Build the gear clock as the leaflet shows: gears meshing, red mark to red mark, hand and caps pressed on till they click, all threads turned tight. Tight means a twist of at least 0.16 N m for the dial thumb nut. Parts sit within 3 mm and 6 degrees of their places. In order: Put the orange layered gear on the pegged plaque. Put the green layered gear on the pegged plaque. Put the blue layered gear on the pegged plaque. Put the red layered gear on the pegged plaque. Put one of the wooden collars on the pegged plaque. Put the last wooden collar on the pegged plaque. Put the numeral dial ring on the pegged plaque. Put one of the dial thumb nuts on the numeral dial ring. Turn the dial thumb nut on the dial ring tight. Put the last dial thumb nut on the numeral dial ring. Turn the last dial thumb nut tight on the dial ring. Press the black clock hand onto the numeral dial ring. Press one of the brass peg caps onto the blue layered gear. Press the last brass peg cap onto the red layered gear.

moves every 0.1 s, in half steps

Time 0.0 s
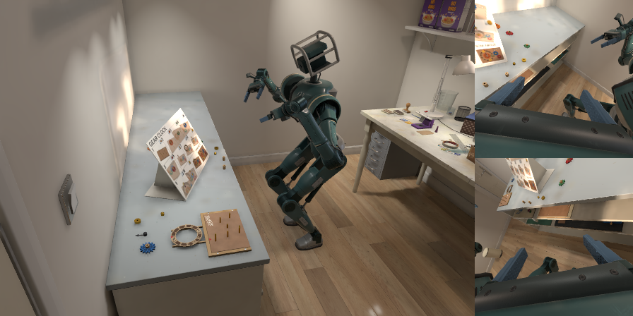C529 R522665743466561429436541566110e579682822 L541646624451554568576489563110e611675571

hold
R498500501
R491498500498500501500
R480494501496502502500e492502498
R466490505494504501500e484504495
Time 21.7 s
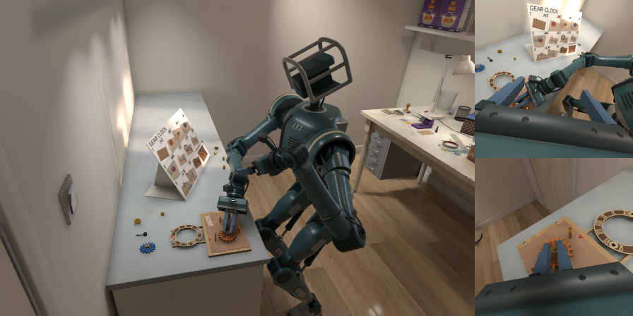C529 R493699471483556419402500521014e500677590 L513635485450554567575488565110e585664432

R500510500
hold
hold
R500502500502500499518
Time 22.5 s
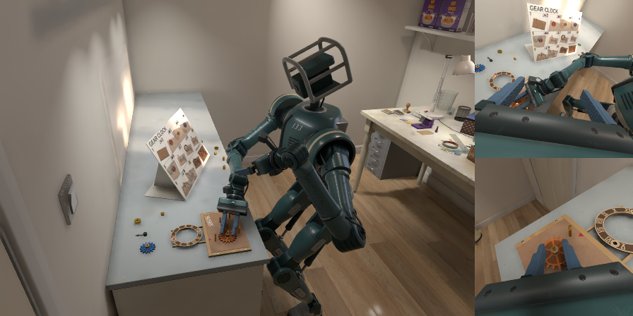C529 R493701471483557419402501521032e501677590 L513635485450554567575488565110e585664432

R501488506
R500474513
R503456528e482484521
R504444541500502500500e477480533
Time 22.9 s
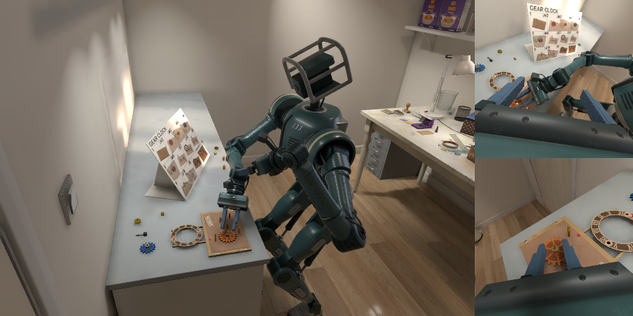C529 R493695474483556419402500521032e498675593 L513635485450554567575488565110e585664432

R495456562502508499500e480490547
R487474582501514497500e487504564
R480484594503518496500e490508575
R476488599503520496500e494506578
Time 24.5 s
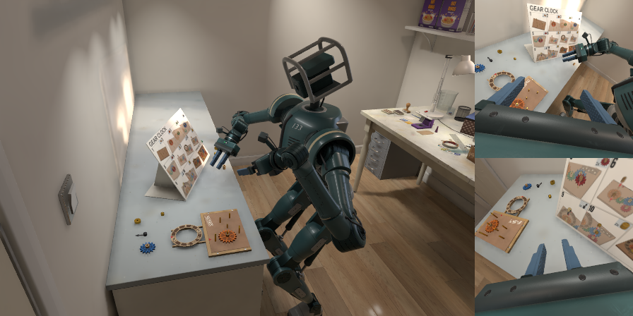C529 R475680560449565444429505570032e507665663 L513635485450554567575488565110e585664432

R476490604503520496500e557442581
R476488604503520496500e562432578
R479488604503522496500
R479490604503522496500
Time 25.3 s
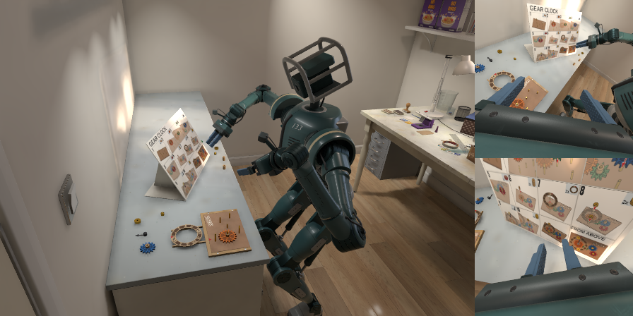C529 R465677607437569464454504589032e539635690 L513635485450554567575488565110e585664432

R480510606504522495500
R480514606504522495500
R479518604503520496500
R480522603503520496500
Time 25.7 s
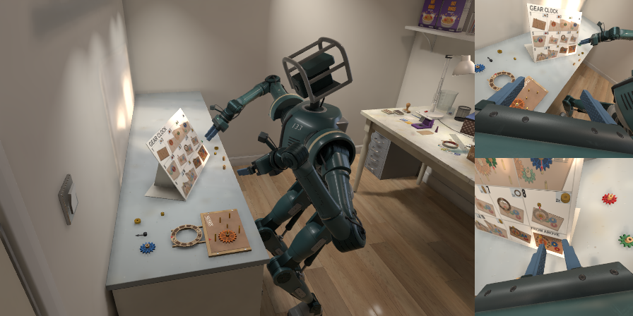C529 R460680630435572476469504595032e551623692 L513635485450554567575488565110e585664432

R482526602504520498500
R481528601504520498500
R481530601503520496500
R481530601503520496500
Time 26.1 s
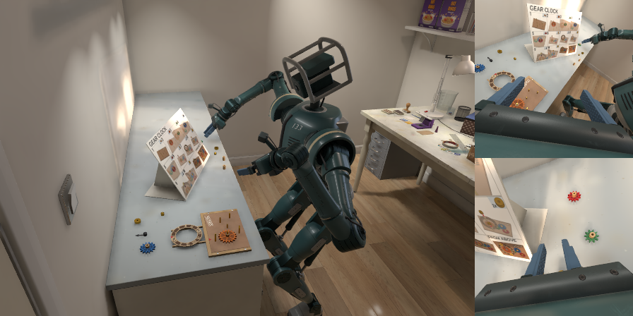C529 R456686652434574487484502599032e555618691 L513635485450554567575488565110e585664432

R482530598505520497500
R485528590504520498500
R488520567504514498500
R493512542502508499500
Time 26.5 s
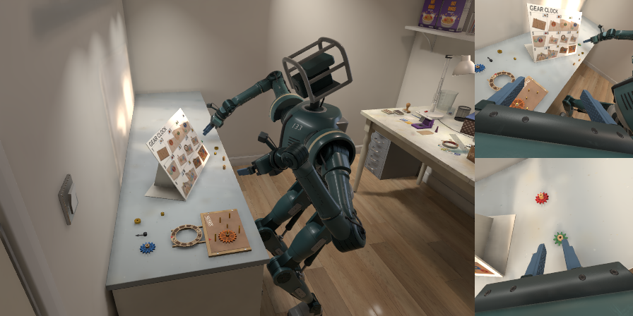C529 R452692671434575498497500600032e554618691 L513635485450554567575489565110e585664432

R497506520
R498502505
hold
hold
hold
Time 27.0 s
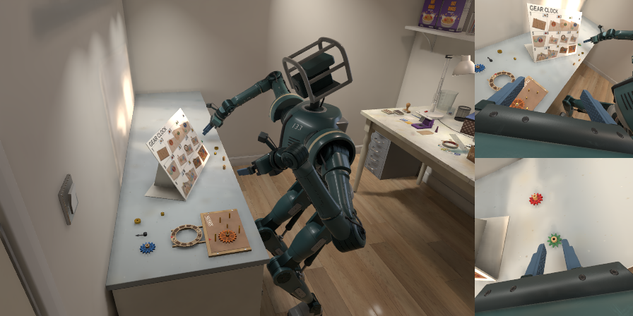C529 R451692674434575499499500600032e553618691 L513635485450554567575488565110e585664432

R490508498
R480522497
R470538498
R463548499
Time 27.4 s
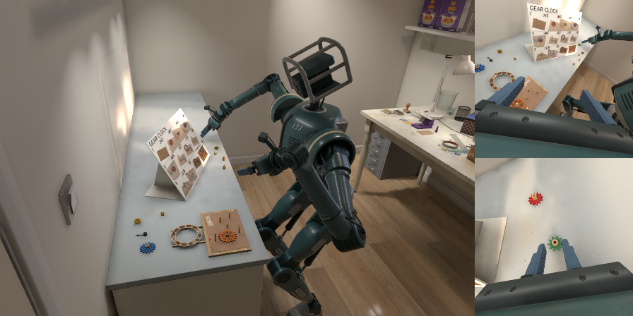C529 R447697674434575499499500600032e549623692 L513635485450554567575489565110e585664432

R470542498
R481528499
R491514500
hold
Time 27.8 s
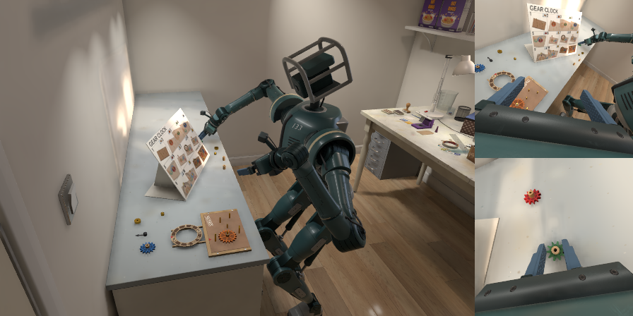C529 R442704673434575499499500600032e544630691 L513635485450554567575489565110e585664432

hold
hold
R500500500502500499468
hold
hold
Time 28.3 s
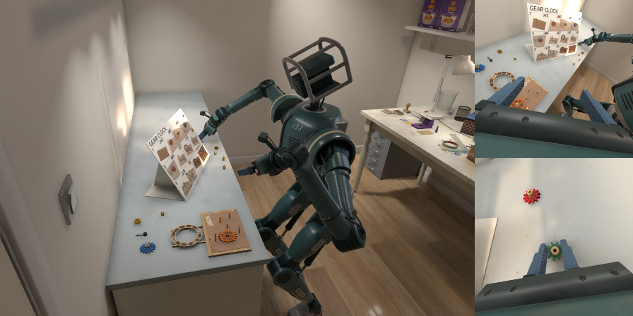C529 R442704673434575500499499600022e544630691 L513635485450554567575488565110e585664432

hold
hold
hold
R500492500 L495504498500498500500
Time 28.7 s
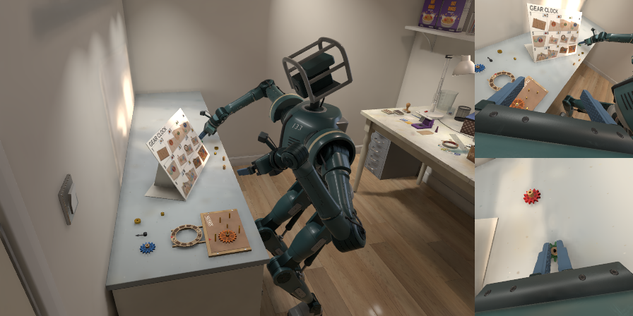C529 R442704673434575500499500600013e544630691 L513635485450554567575489565110e585664432

R500476500 L484510495499496498500
R503456496 L463522490496492497490
R508436489500496500500 L441536484496486497500
R517438468497490499500 L427546478495482496482
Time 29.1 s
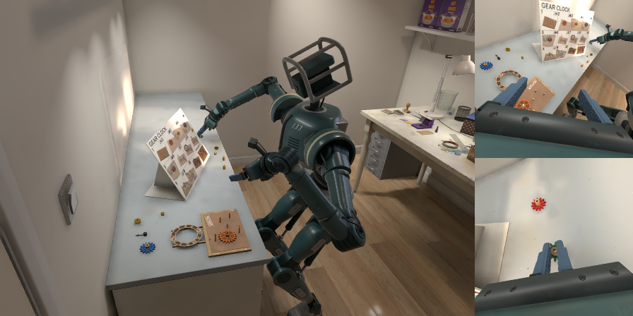C529 R444693671434575498497500600013e547626692 L503642482446557562569488571096e584663432

R534458441497482499500 L419552475494480497500
R546480421500474500500e528478501 L416554475494478497492e467506506
R554494410500470500500 L416554475493478495500e456512510
R557500406500468500500 L414552475493478495491
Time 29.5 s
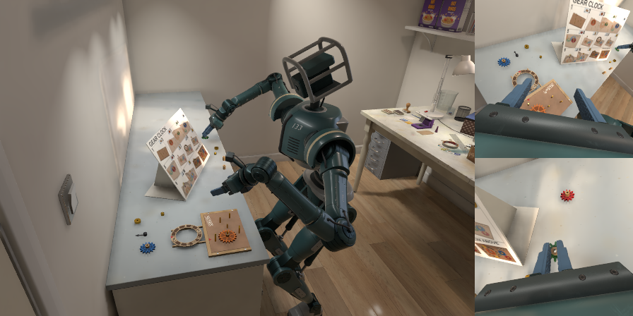C529 R455689654436575485477500597013e553621692 L485654476440563550557490582080e577664433

R557500404500468500500 L414552475494478497500
R555500403499468498500 L414554475494478497492
R552500402497468499500 L416554475493478495500
R548500399497468499500 L416552475493478495491
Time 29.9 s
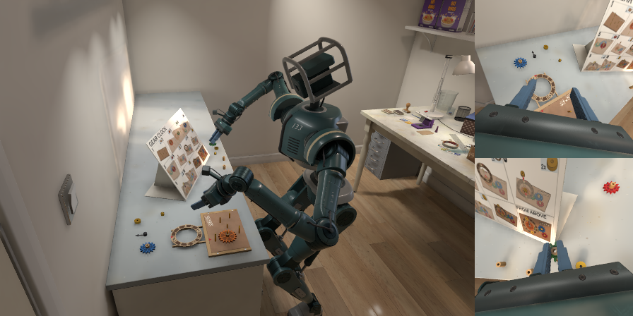C529 R467688632442575470454500589013e555619691 L466666471436568536543492590063e566668437

R545500397500468500500 L414552475494478497500
R539500395500468500500 L414554475494478497492
R535500395499468498500 L416554475494476497500
R531500393499468498500 L416552475494476497492
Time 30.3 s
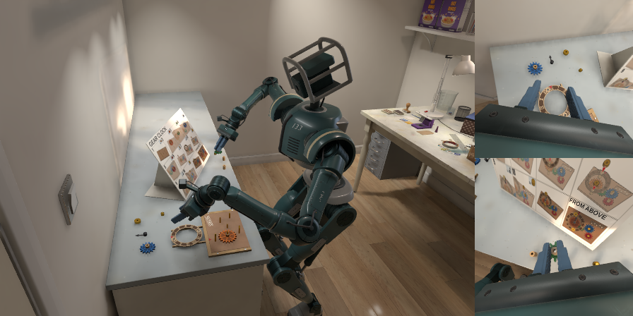C529 R476688609451576457434500575013e547626692 L448678465434571522527495596046e554670443

R526500391500468500500 L415552473493478495500
R519500392498468501500 L418552474494478494492
R517500391498468501500 L422550478495480496500
R515500392500468500500 L436540482495484498500
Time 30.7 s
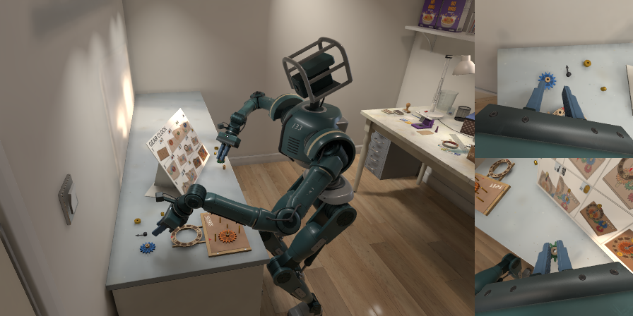C529 R480688585463575446418500557013e530646686 L431690460435575510512498599034e540669452

R512500391500468500500e411582432 L457526487495488498500
R512500391500470500500e414566424 L477514492497492499500
R515498392500470500500
R515498392500468500500 L497502499500500500497
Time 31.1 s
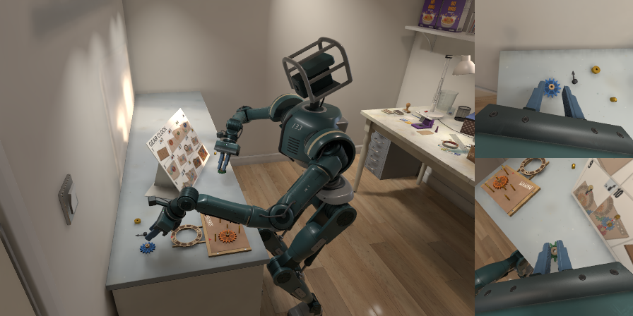C529 R483688561477576439407500536013e511662669 L426692458435575505508500600034e536668456

R513500393500468500500 L500500500500500500500
R514500395498470501500
R514500395498470501500 L500500500
R514500395500470500500
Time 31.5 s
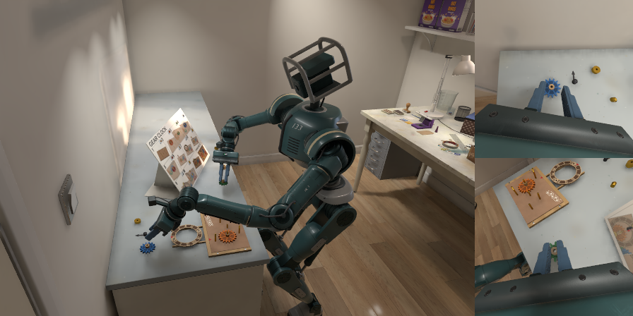C529 R486688537492575435401500512013e498669647 L426692458435575505508500600031e536668456

R514498395500470500500
R512498396500470500500
R512500396498470501500
R512500396498470501500
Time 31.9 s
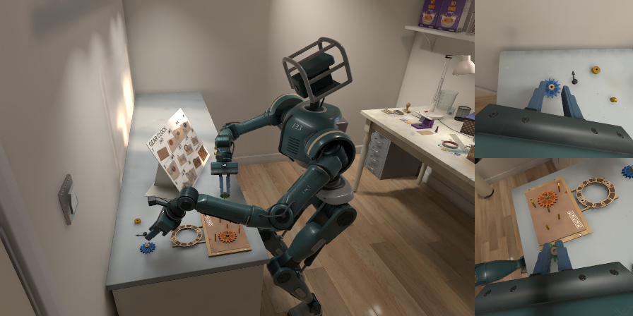C529 R490688513508576435401500488013e491669624 L426692458435576505508500600031e535668456

R512498396500470500500
R512498399500470500500
R510500400498470501500
R509504411498474501500
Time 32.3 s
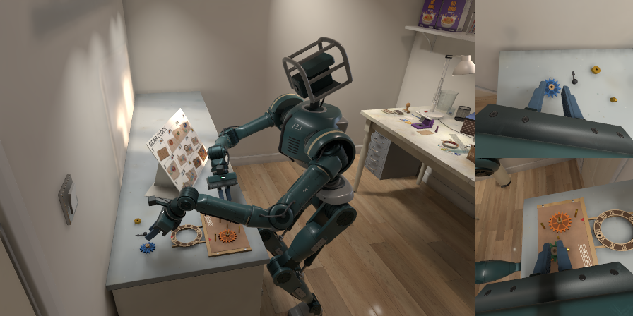C529 R493688491523576439406500465013e491665599 L426692458435576505508500600031e535668456

R507514433498480501500
R502524458498488501500
R498532483
R499526498
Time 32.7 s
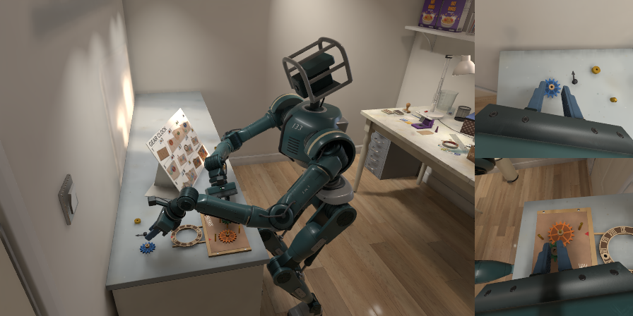C529 R494694483527575440409500458013e494664588 L426692458435575505508500600031e535668456

R499512503
R498502501
hold
hold
R500500500502500499500
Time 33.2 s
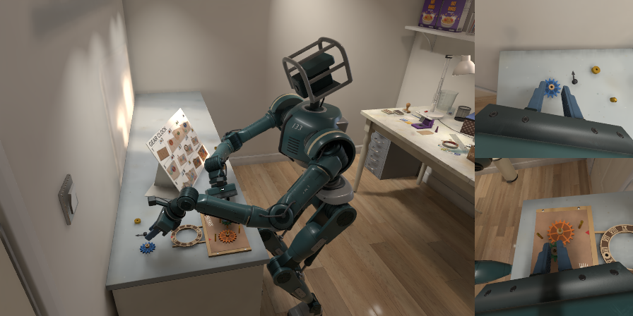C529 R494694483527575440409500458013e495665588 L426692458435575505508500600031e535668456

R501504497
R501506497502502499500
R499510498
R500512500
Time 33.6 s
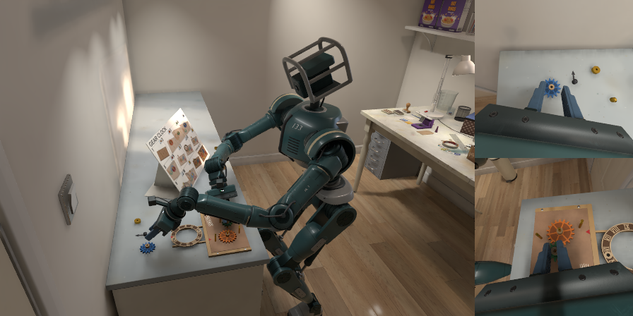C529 R494696483527576441409501459013e495665588 L426692458435575505508500600031e535668456

R500512500
R500510500
R500514500
R500514500
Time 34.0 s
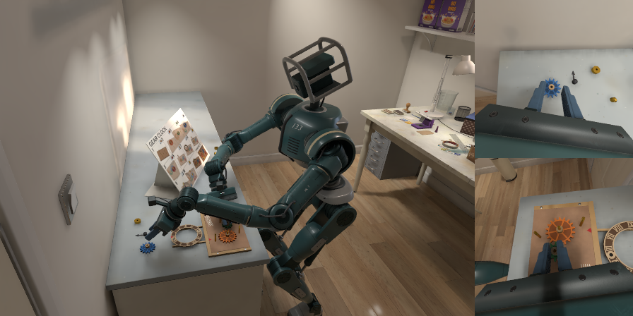C529 R494699483527576441409501459013e495666588 L426692458435575505508500600031e535668456

R500512500
R500510500
R500510500
R500512500
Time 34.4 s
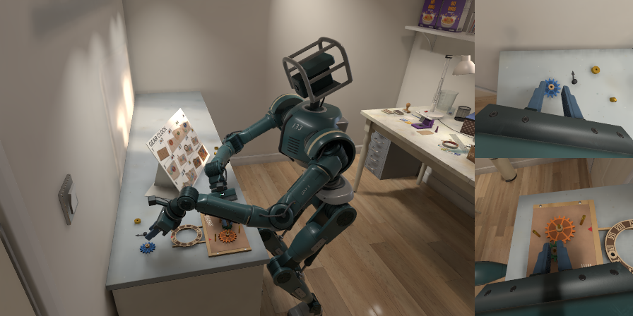C529 R494700483527576440409500459013e496667588 L426692458435575505508500600031e535668456

hold
R499500498500500500500
hold
hold
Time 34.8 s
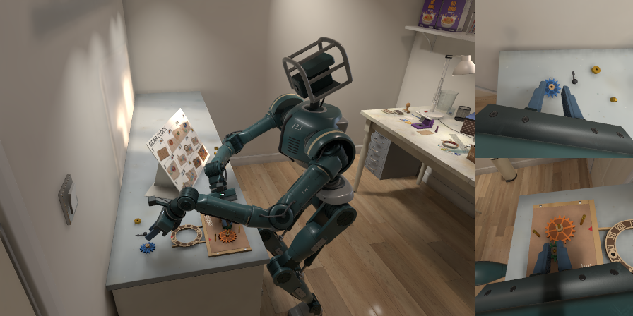C529 R494700483527576440409501459013e496668588 L426692458435575505508500600031e535668456

hold
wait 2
R502502499500496500500
R502502499500490500500
R502502499502484499500
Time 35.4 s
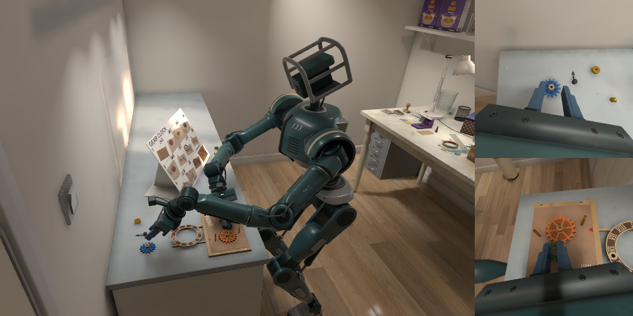C529 R494700483529576441410500456013e496667587 L426692458435575505508500600031e535668456

R502504499503482501500
R502504499501484502500
R502504499500488500500
hold
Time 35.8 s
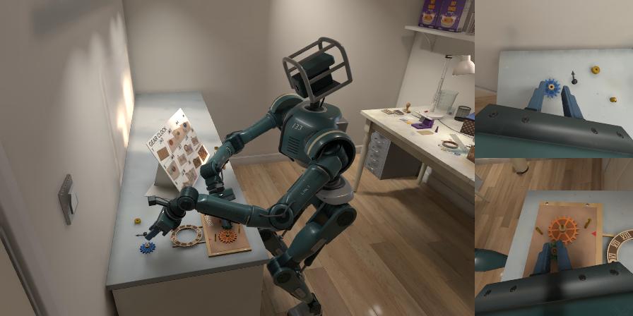C529 R494700483536576446416501445013e497665584 L426692458435575505508500600031e535668456

R502504499500498500500
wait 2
R500506500
R500510500
hold
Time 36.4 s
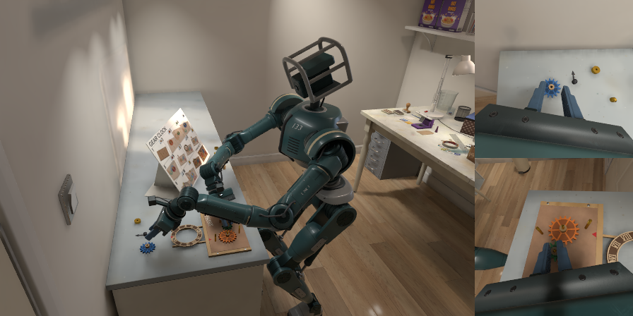C529 R494700483536576446417500445013e497665584 L426692458435575505508500600031e535668456

hold
R499510498502506499500
R499510498502510499500
R499508498501520502500
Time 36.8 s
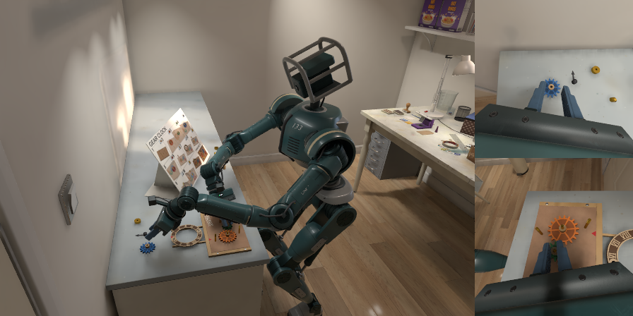C529 R494700483535576444415500447013e496666585 L426692458435575505508500600031e535668456

R499508498500528500500
R499506498502530499500
R499506498502530499500
R499504498502524499500
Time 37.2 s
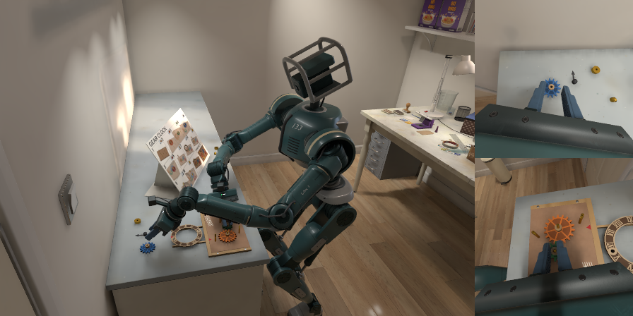C529 R494700483522576439406500467013e495668590 L426692458435575505508500600031e535668456

R499504498502514499500
R499500498500506500500
hold
hold
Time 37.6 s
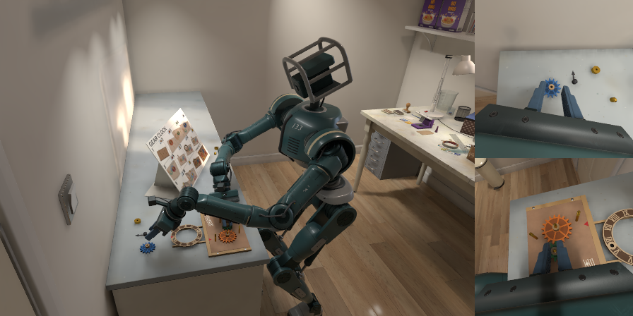C529 R494701482518576438404501473013e495668590 L426692458435575505508500600031e535668456

R502502499
R502504499
R502506499
hold
hold
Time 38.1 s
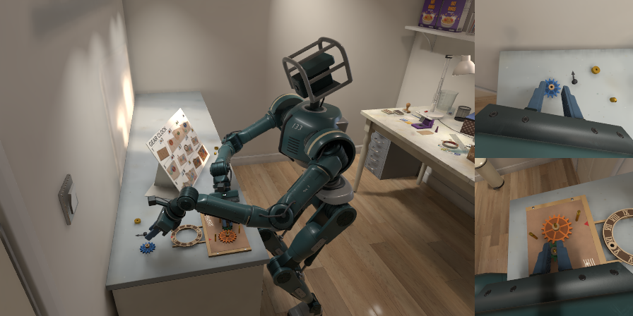C529 R494701483518576438404500473013e495668591 L426692458435575505508500600031e535668456

L497512499
L495528498
L487546500
L479556502
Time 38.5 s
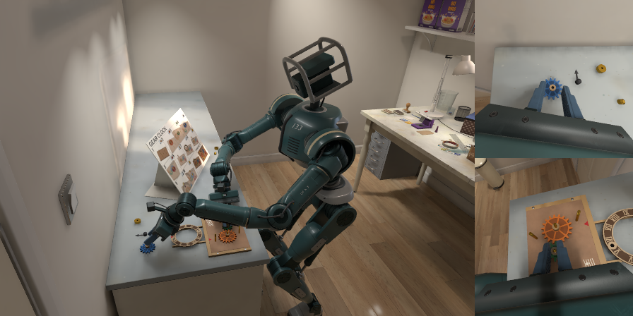C529 R494701483518576438404500473013e495668591 L424700458435576505508500600031e535669458

L479548502
L482530500
L490512498
L497504499
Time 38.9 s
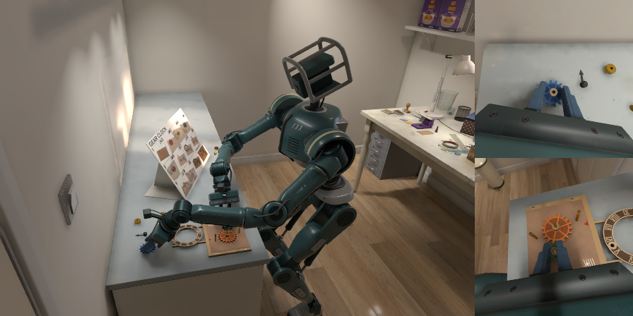C529 R494701483518576438404500473013e495668591 L421705458435575505508500600031e532670462

hold
hold
R500504500500500500519 L500500500500500500469
hold
hold
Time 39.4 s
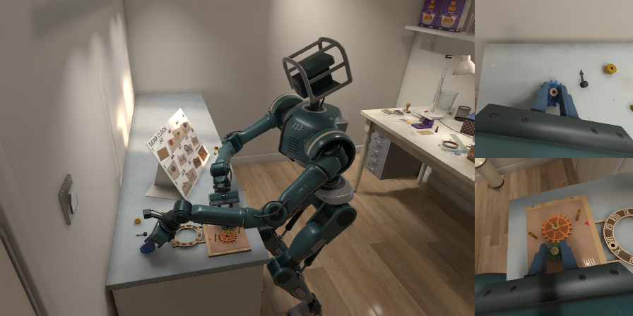C529 R494701482518576438404500473030e495668591 L421706458435575505508500600016e532670462

hold
hold
hold
R499492503 L500492500
R499480507 L500480500
